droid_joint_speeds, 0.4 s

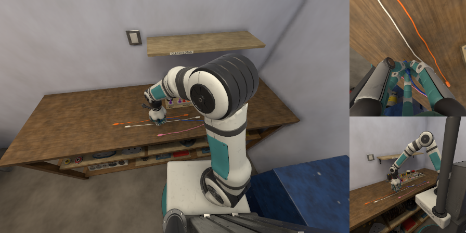R joints -36 20 115 -2 46 120, 443 273 65, 1 -3 -100, 14 -99 3, 8, tips 0 -13 144, 10 -3 148, 7 9 146, -7 10 145, -11 -2 148. Torso joints 587. Base. Camera 14 186 723, 58 -2 -81, -3 -100 0

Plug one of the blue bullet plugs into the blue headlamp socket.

[0.00, -0.07, -0.02, 0.00, 0.09, 0.00, 1.00, 0.000, 0.003, -0.003, -0.008, 0.003, -0.006, -0.005, -0.006, -0.006, 0.000, -0.006, -0.004, 0.008, 0.003, -0.008, 0.000, 0.000, 0.000, 0.000]
